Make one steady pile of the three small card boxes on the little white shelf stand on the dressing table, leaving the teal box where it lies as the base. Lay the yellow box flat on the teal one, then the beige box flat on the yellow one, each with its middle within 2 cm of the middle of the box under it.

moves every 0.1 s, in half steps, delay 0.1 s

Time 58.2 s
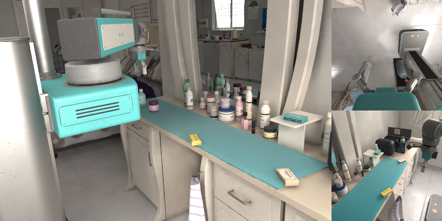C516 R472556593500600500552500414070e469507568

hold
R509500503500496500500
R524500509500488500500
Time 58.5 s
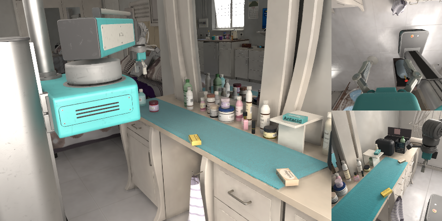C516 R472556593500600500552500415070e469507568

R543500516500476500500
R560500522500468500500
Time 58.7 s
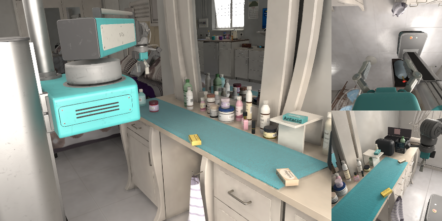C516 R476556595500600500557500418070e471507569

R569500526500462500500
R573500527500462500500
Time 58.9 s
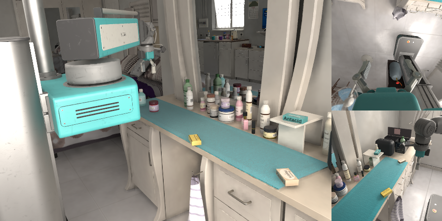C516 R483556597500600500567500426070e476507572

R573500527500462500500
R572500529500462500500
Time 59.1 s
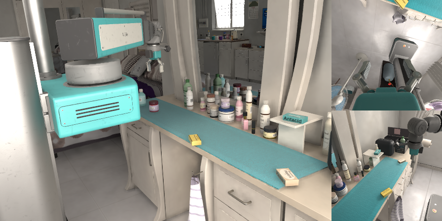C516 R490556600500600500577500436070e483507575

R570500528501460498500
R571500527501460498500
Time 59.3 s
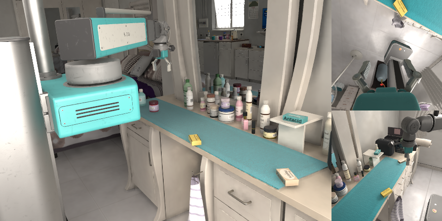C516 R498556603500600500585500448070e490507578

R571500527500462500500
R571500527500462500500
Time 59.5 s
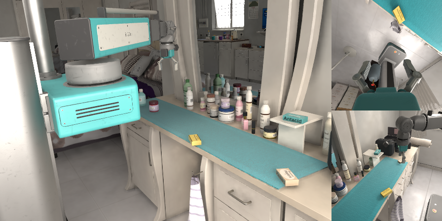C516 R506556606500600500592500461070e497507581

R573500527500462500500
R571500527501462498500
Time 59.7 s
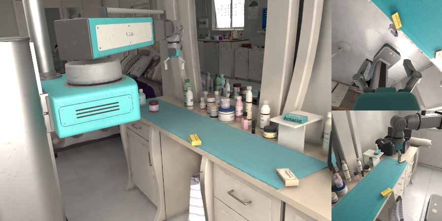C516 R514556609500600500597500475070e504507584

R571500527501462498500
R571500527500462500500
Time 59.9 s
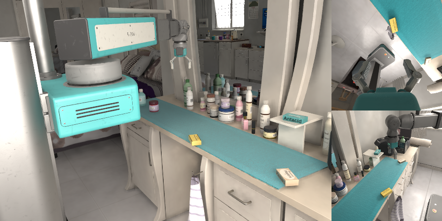C516 R522556612500600500599500489070e511507588

R562500523500466500500
R549500518500474500500
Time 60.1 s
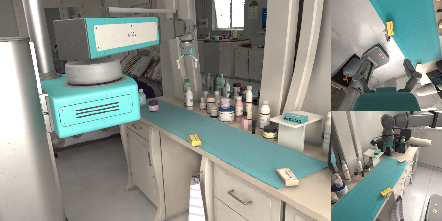C516 R529556614499600500600501503070e518507591

R528500510501484498500
hold
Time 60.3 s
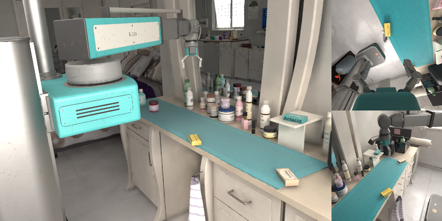C516 R534556616499600500599501511070e523507593

hold
hold
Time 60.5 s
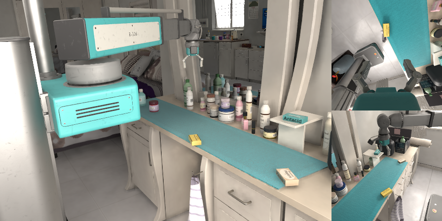C516 R534556616500600500599500513070e524507594

R500502500
R500506500
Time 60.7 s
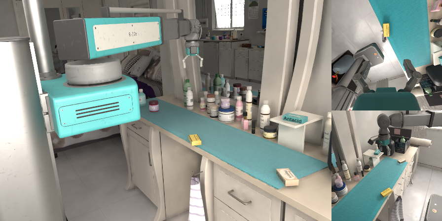C516 R534556616500600500599500513070e524507593

R500514500e502514501
R500522500e502522501
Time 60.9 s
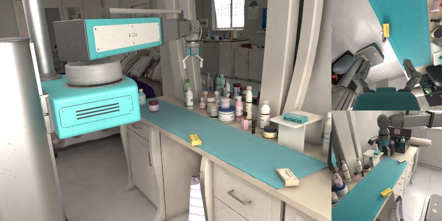C516 R534557616500600500599500513070e524508593

R500530500e502530501
R500536500e502536501
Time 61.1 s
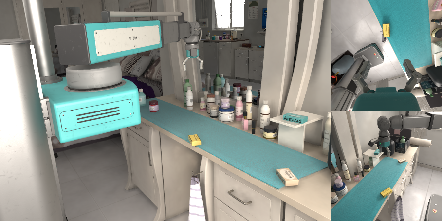C516 R534560616500600500599500513070e524510593

R500542500e502540501
R500548500e502544501
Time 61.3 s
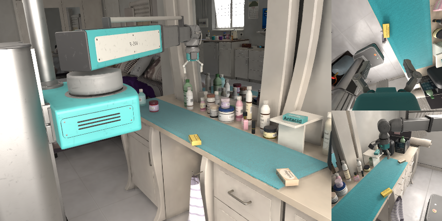C516 R534564616500600500599500513070e524514593

R500554500e500544500
R500556500e500544500
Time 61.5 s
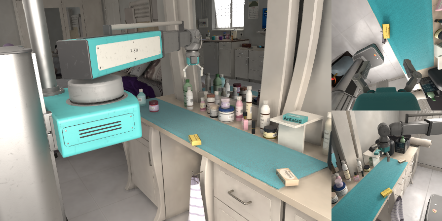C516 R534569616500600500599500513070e524519593

R500556500e500544500
R500558500e500544500
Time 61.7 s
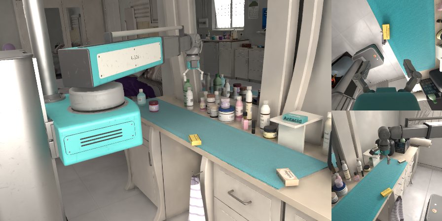C516 R534574616500600500599500513070e524524594

R500556500e500544500
R500558500e500544500
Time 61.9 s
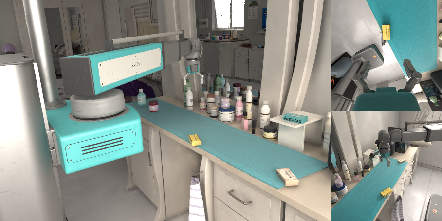C516 R534579616500600500599500513070e524529594

R500558500e500544500
R500556500e500544500
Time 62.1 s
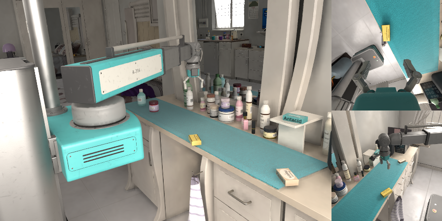C516 R534584616500600500599500513070e524534594

R500558500e500544500
R500558500e500544500
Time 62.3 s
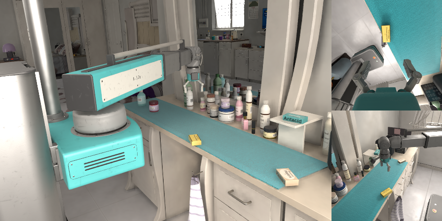C516 R534589616500600500599500513070e524539594

R498558499e500544500
R498558499e500544500
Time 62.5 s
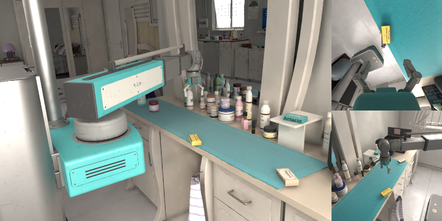C516 R534594616500600500599500513070e524544594

R500558500e500544500
R500556500e502544501
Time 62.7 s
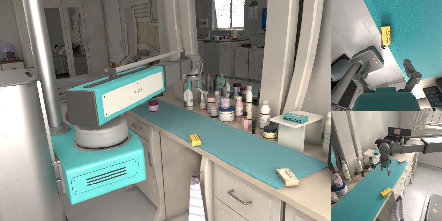C516 R534599616500600500599500513070e524549594

R500556500e502544501
R500556500e502544501
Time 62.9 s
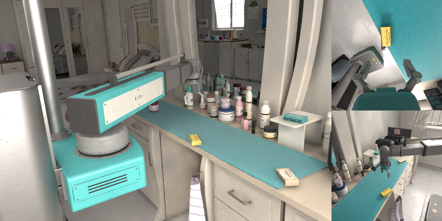C516 R534604616500600500599500513070e524554594

R500558500e502544501
R500558500e502544501
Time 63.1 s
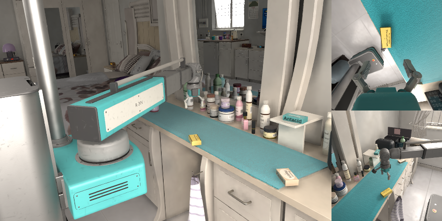C516 R534609616500600500599500513070e524559594

R500556500e502544501
R500558500e502544501
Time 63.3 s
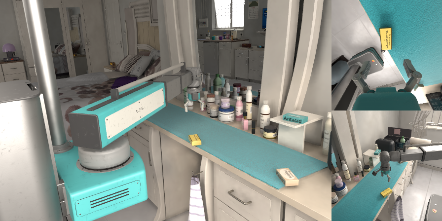C516 R534614616500600500599500513070e524564594

R500558500e500544500
R500558500e500544500
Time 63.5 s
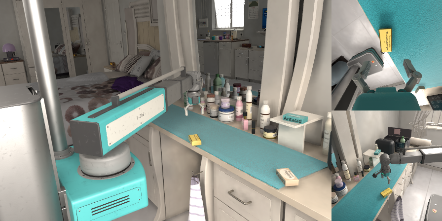C516 R534619616500600500599500513070e524569594

R500556500e500544500
R500558500e500544500
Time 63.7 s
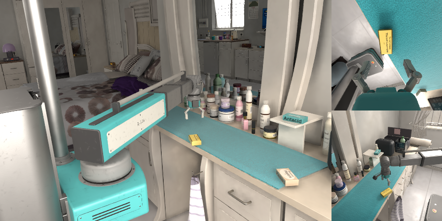C516 R534624616500600500599500513070e524574594

R500556500e500544500
R500556500e500544500
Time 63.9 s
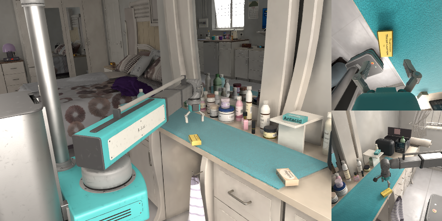C516 R534629616500600500599500513070e524579594

R500556500e500544500
R500556500e500544500
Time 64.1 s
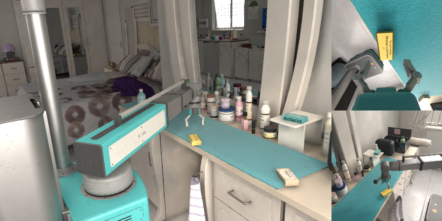C516 R534634616500600500599500513070e524584594

R501554498e500544500
R501548498e500544500
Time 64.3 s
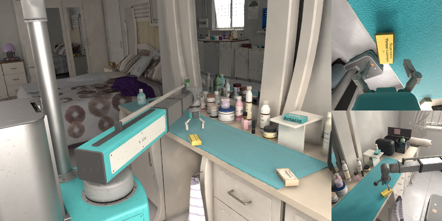C516 R534639616500600500599500513070e524589594

R500540500e500542500
R500530500e499530502
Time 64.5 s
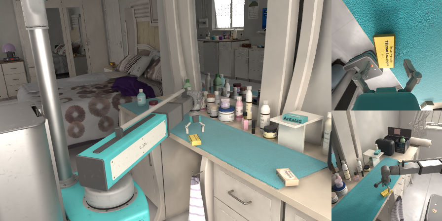C516 R534644616500600500599500513070e524594593

R500518500e500518500
R500508500e500510500
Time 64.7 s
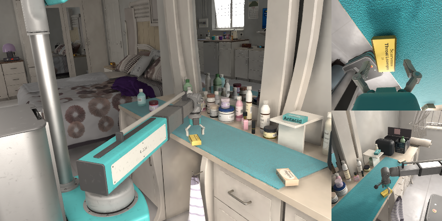C516 R534647616500600500599500513070e524597594

hold
hold
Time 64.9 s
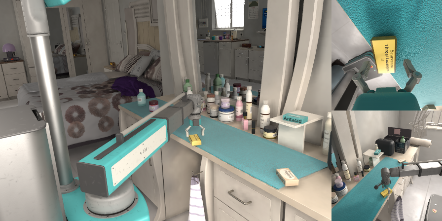C516 R534647616500600500599500513070e524598594

hold
R500508500e500508500
R500522500e500524500
R500536500e500536500
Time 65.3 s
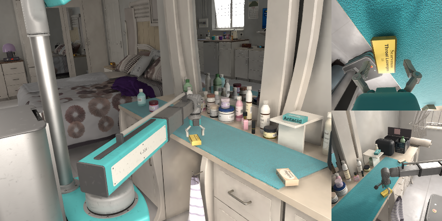C516 R534648616500600500599500513070e524599594

R500542500e500542500
R500534500e500536500
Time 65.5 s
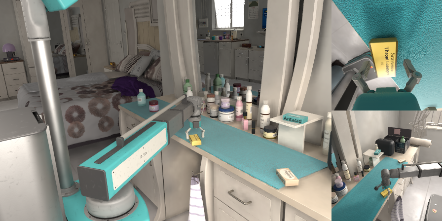C516 R534651616500600500599500513070e524603594

R500518500e500518500
hold
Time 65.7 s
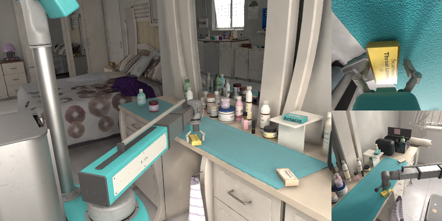C516 R534656616500600500599500513070e524607594

hold
hold
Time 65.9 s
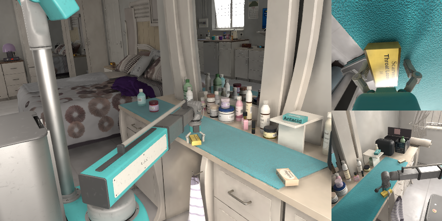C516 R534656616500600500599500513070e524607594

R498494499
R500486500e500486500
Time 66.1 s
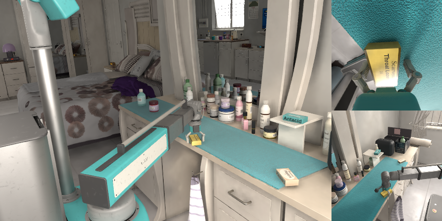C516 R534656616500600500599500513070e524607594

R500480500e502482501
R500486500e502486501
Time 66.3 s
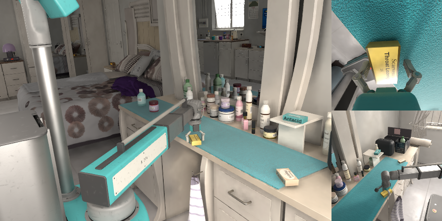C516 R534654616500600500599500513070e524606594

hold
hold
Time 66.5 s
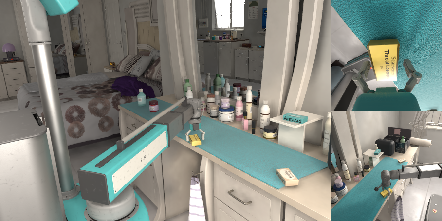C516 R534653616500600500599500513070e524604594

R500500500500500500478
hold
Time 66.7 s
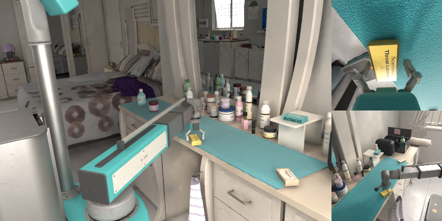C516 R534653616500600500599500513070e524604594

hold
hold
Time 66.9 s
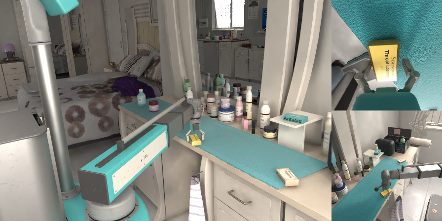C516 R534653616500600500599500513063e524604594

hold
hold
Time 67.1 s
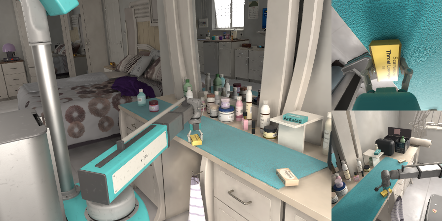C516 R534653616500600500599500513050e524604594

R500500500500500500496
hold
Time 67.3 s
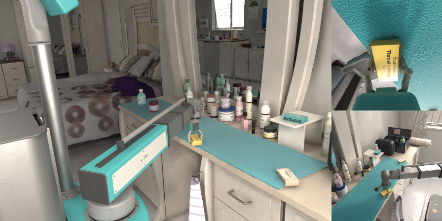C516 R534653616500600500599500513050e524604594

hold
hold
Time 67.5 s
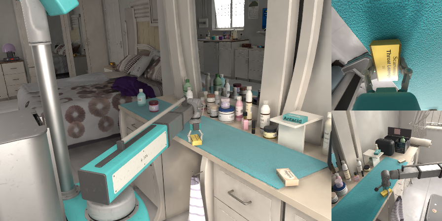C516 R534653616500600500599500513049e524604594

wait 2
R500498500
R500492500e500492500
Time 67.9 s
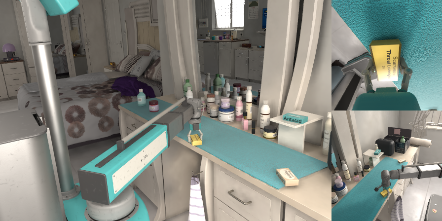C516 R534653616500600500599500513049e524604594

R501480498e500480500
R501468498e500468500
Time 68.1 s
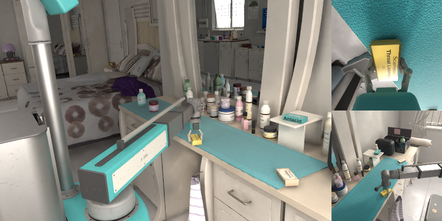C516 R534652616500600500599500513049e524604594

R500456500e500460500
R500448500e501456503
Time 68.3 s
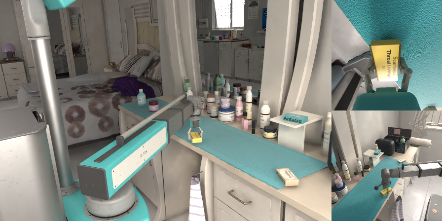C516 R534648616500600500599500513049e524601593

R500442500e500454500
R500442500e500456500
